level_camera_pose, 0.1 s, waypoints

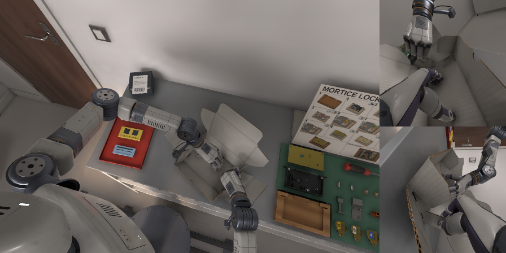R 163 882 207, 50 62 60, -74 -5 67, 0, tips 12 39 124, 17 51 125, 6 45 63, -10 43 56, -22 42 51. L 41 930 273, 1 100 0, -82 1 58, 85, tips 15 3 124, 21 -98 125, 4 -96 124, -12 -99 121, -28 -99 105. Base. Camera 946, -3 90 44, 100 4 0
R541720302550562560426495567000t500500500i500500500m500500500r500500500l500500500 L510733318501600500418501558085t500500500i500500500m500500500r500500500l500500500 B500500500

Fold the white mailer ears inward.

R541723301552564557429496570000t506526489i505474487 L509736319500600499418501558087m500498501
